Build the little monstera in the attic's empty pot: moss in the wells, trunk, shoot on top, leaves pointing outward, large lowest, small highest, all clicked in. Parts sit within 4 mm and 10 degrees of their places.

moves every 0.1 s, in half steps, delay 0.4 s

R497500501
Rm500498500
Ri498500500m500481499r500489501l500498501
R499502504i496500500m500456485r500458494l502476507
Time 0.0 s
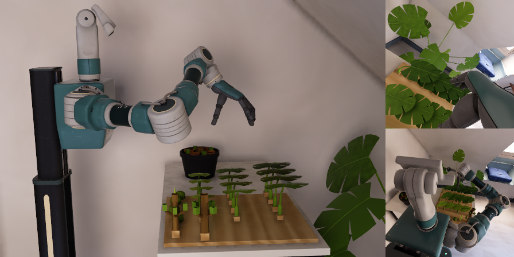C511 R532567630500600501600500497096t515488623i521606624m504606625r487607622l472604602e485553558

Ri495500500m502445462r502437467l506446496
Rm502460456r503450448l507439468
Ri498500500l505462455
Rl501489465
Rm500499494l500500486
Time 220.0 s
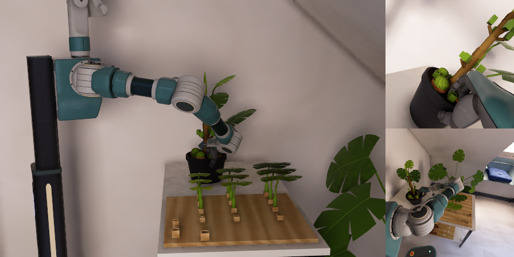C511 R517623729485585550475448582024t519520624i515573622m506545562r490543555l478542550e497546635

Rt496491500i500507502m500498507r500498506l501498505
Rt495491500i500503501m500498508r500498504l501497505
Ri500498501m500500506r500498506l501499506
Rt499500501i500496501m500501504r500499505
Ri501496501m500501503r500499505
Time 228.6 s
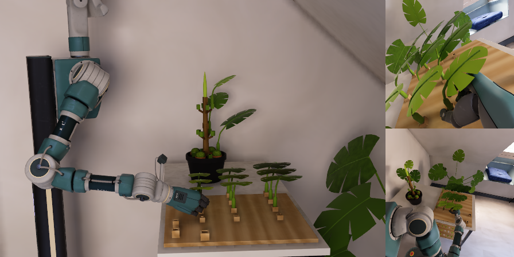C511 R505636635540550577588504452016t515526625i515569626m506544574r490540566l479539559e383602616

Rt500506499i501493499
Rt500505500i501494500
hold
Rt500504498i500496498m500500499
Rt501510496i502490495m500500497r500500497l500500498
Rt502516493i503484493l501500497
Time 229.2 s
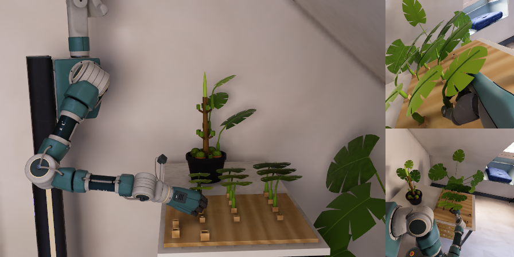C511 R505636635540550577588504452004t515533624i516560625m506544574r490540566l479539559e383602616

Ri503486494m500500497r500500497
R499498502i502486495m500500497r500500497l501501498
R500492500504500499500m500500497r500500497l500500498
R499488497506500500500m500500497r500500497l500500498
R499488497508500501500t501514495i502485494m500500497r500500497l500500498
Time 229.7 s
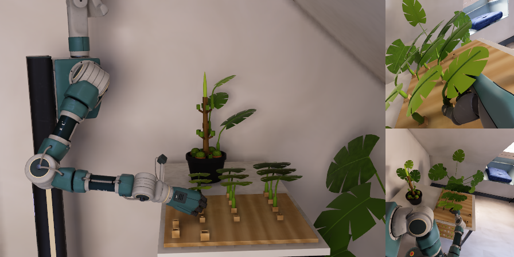C511 R505636635540551577588504452001t515535624i516558625m506544572r490540564l479539558e383602616

R501490498509500499500
R500496500506500500500t502514496m500500497r500501498l500501498
hold
Rm500500497r499501498l500501498
hold
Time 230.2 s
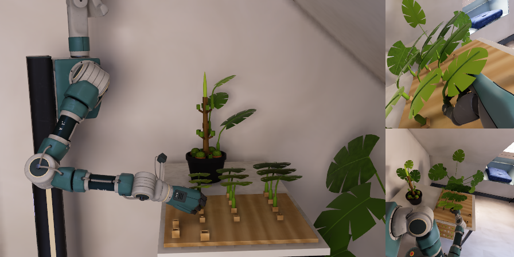C511 R505634634540548579588506452000t515536623i516558625m506544568r490540559l479540554e383602616

hold
Rm500501499r500502499l500501499
R499502502
hold
hold
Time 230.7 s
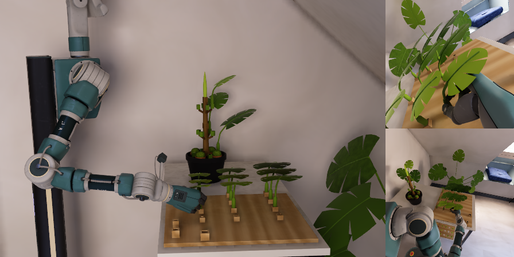C511 R505633634539545580588507452000t515536624i516557625m506545563r490542556l478542551e383602616

R500496500504500499500
R501492498506500500500
R500490489
R499490478
R500490470501500498500
R501488462503504499500
R503476456506512496500
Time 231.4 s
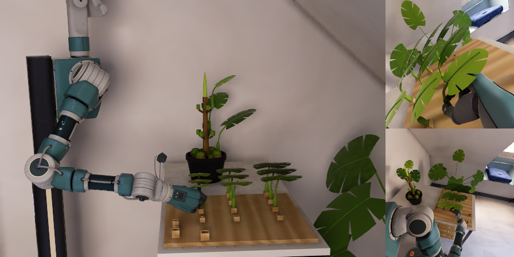C511 R505632634540543581588509453000t515536624i516557625m506545563r490543556l478542551e383602615

R505460451507518494500
R511438457510524491500
R519422473510526489500
R522420499510520489500
R523426523508510490500
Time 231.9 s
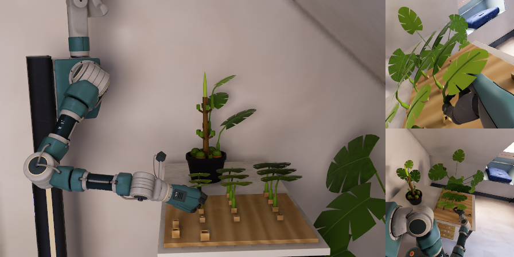C511 R506628625543541581586509450000t515536624i516557625m506545563r490543556l478542551e383601613

R523436547508502490500
R523444564507496492500
R521452582507490494500
R521456595504484495500
R520460603502480494500
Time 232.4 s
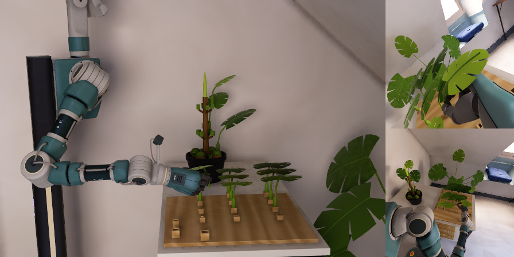C511 R511609620559530575577506436000t515536623i516557625m506545563r490543556l478542551e382600614

R517464604501478496500
R517468606501478498500
R516468608501478498500
R515468610498478499500
R513468609496476501500
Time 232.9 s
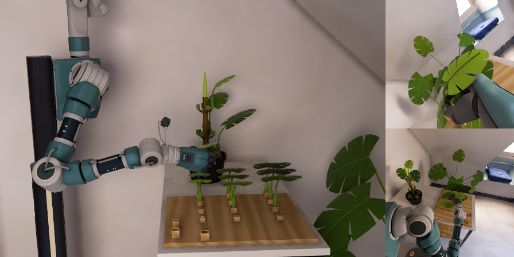C511 R517595645552522583584504446000t515536623i516557625m506545563r490543556l478542551e392607618

R514468607494476500500
R512466607494478500500
R512462607491480501500
R510460606489482502500
R508456605487484502500t503513495
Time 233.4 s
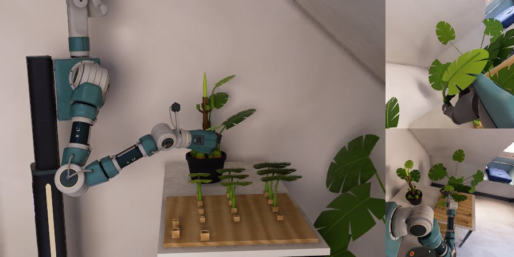C511 R520587670536523590593504462000t515536623i516557625m506545563r490543556l478542551e406612621

R505452604484486503500
R499444602480490501500
R491440599476496502500
R484436596474502501500
R479436592476506502500
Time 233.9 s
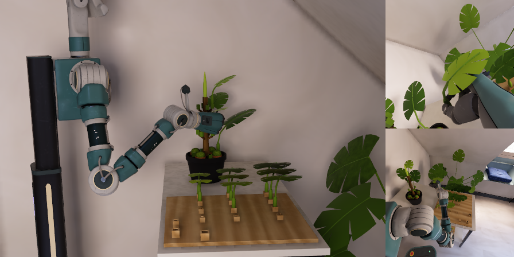C511 R523576701518532593598502480000t516537623i516557625m506545563r490543556l478542551e435614633

R474444582480508501500
R472458571487508502500e570458566
R475474557493506502500e553462536
R480484542496504501500e533474525
R487492523e513488517
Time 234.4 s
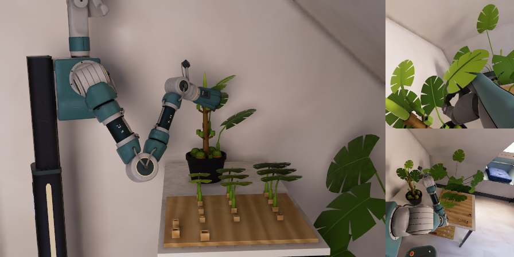C511 R520562723517549585598500481000t516537623i516557625m506545563r490543556l478542551e458608649

R492498510e502496507
hold
hold
hold
hold
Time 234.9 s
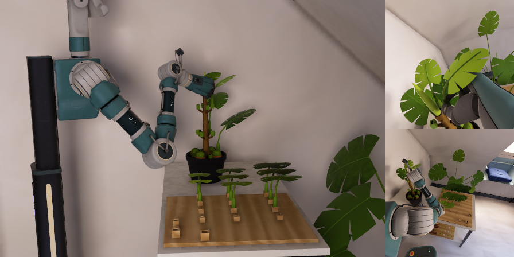C511 R515555736520555581597500476001t516536623i516557625m506545563r490543556l478542551e470600661

hold
R496502501
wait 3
R494508498499504497500t500515495
R492514497495508496500
R492512499495506496500
R496508501
hold
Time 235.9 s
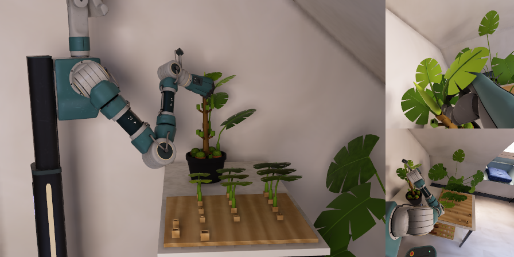C511 R515556736520555581597500476002t516535624i516558625m506545563r490543556l478542551e470600660

hold
hold
R497504501503504503500
R497506503504506508500
R497508503
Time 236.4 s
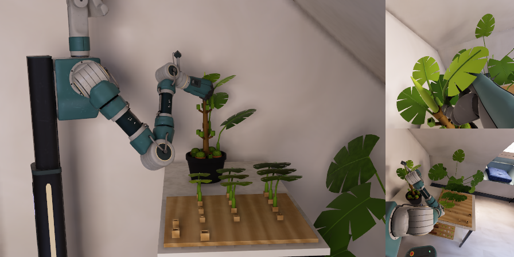C511 R515558736524557579596497472002t515535624i516558625m506545563r490543556l478542551e468601660

R497508501
R498508499
R497508501
hold
hold
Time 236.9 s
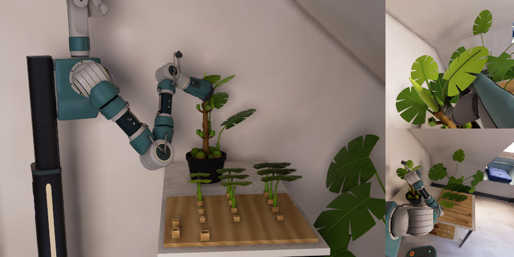C511 R515559736524556579595501470002t515535624i516558625m506545563r490543556l478542551e468602661

hold
R497508501
R497514501
R496516501
R496512501
R497508501
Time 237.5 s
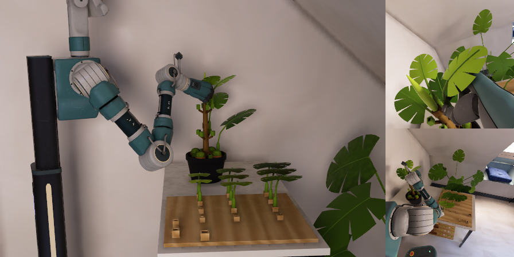C511 R515560736524556579595501470002t515535624i516558625m506545563r490543556l478542551e466603660

R497508501
hold
hold
hold
R497510501t502519493i504481492
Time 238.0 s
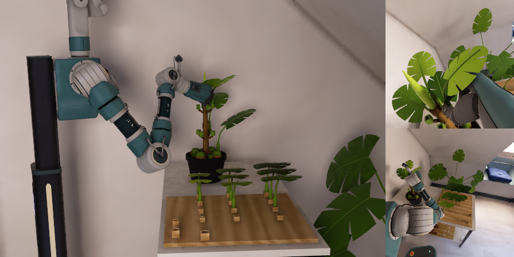C511 R515562736525556579595501470002t516535624i516558625m506545563r490543556l478542551e465604659

R497514501t502520493
R497516503t501520492i502480491
R498516506
R498516506
R497516503
R497510503
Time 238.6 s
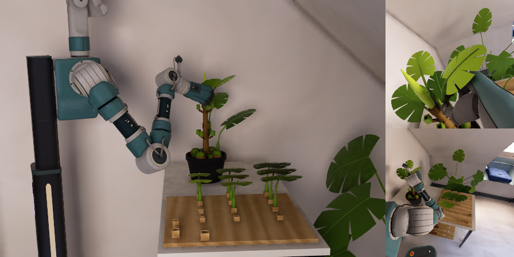C511 R515563735525556579595501470001t519535624i522558625m506545563r490543556l478542551e464605658

R499502504
R499496504
R497492503e514492503
hold
hold
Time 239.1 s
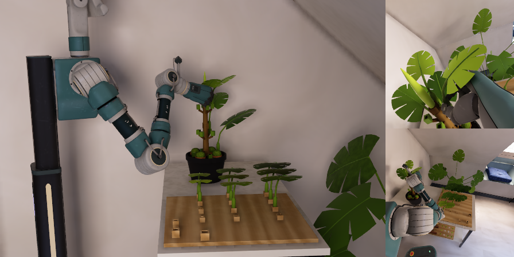C511 R515563736525555579595500470001t518536623i517558625m506545563r490543556l478542551e464605658

hold
R498498499t501510497i502489496
R496502499t501500500i500499500
Rt500499500i500501500
R495502496t500499500i500501500
R492502482t500498500i500501500
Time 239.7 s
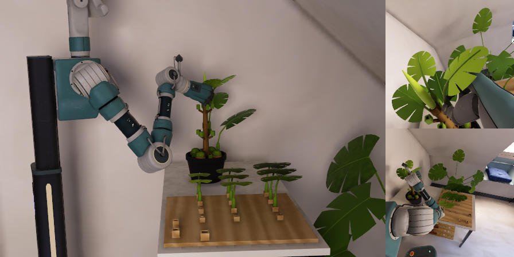C511 R515562736524557579595501470001t515536623i516558625m506545563r490543556l478542551e466604659

R486502463t500498500i500502500
R482502451t500493500i499507500m500498503r500500503l500498503
R486504446499498502500m500499503r500499504l500499503
R507514441497490501500t500495501m500499507r500498507l500499503
R528522434495482502500t500497501i500502500l501498504
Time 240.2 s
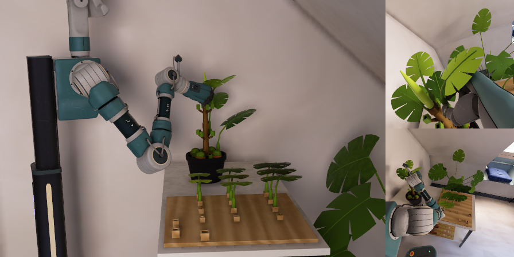C511 R514562732525556579595501470006t515533624i516561625m506545563r490543556l478542551e464605656

R545534423493478502500r500500504
R546538415493476502500m500500502r500500502l501499503
R532542405497482501500m500500502r500500502
R513540400500488500500m500500502l500500502
R495542398504496499500m500500502r500499501
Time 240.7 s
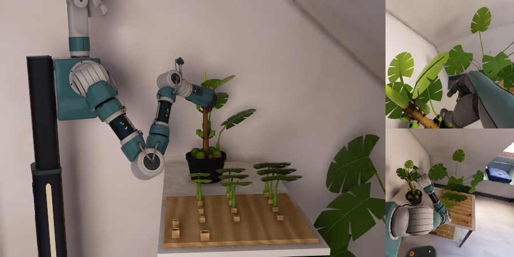C511 R516565717517558579598502478015t515526625i515568625m506543570r490541563l478539556e461605643

R484542398m500500502r500499501l500500502
R477542400504504499500m500500502
R477540400506506500500
R474540401506508500500
R474542401506508500500
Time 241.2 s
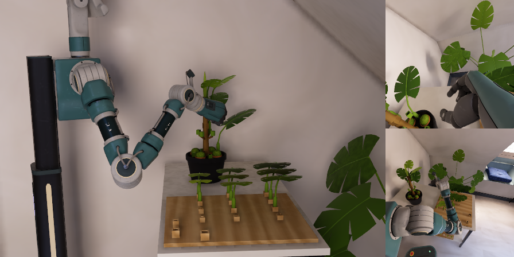C511 R521576692508559581599502489016t515525625i515568625m507543572r490540565l478539559e447604619

R472542401504508499500
R472544401504510499500
R472544402504510499500e419502511
R472546402506512500500
R473548405506514500500
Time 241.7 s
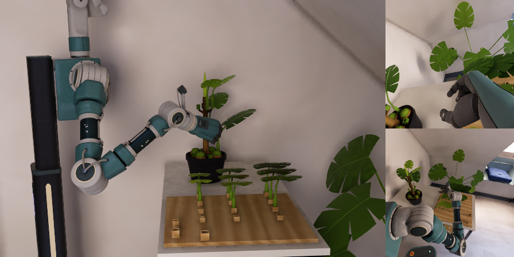C511 R515586665512554583599502484016t515525625i515568625m507543574r490540566l478539560e420605609

R474552408504514499500
R480558414504514499500
R486560422504516499500
R492558440504516499500
R499554455503514499500
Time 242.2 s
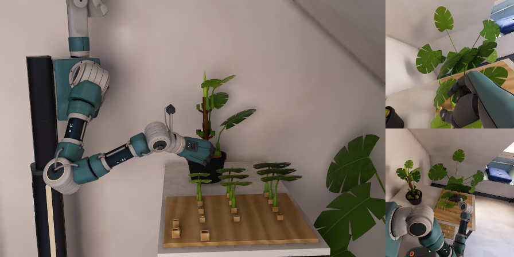C511 R509597639522550584596503473016t515525625i515568625m507543574r490540566l478539560e399605611

R509552469500514500500
R518554479500514500500
R536560496500516500500
R553562511499520502500
R564554528497520503500
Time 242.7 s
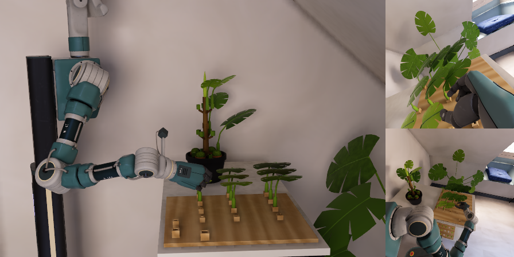C511 R507613621534547581591503460016t515525625i515568625m507543574r490540566l478539560e392607618

R564542536495516502500
R553532534495512502500
R541522528497510501500
R522510515497506501500
hold
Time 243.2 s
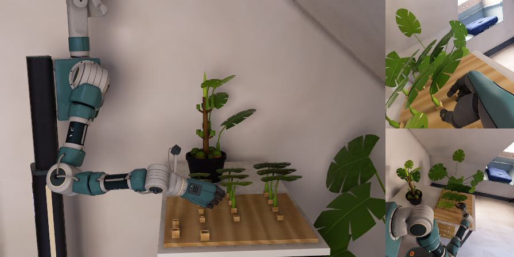C511 R519626623544548576585504447016t515525625i515568625m507543574r490540566l478539560e398612624

hold
hold
R506510513
R514520526
R519524535e514506509
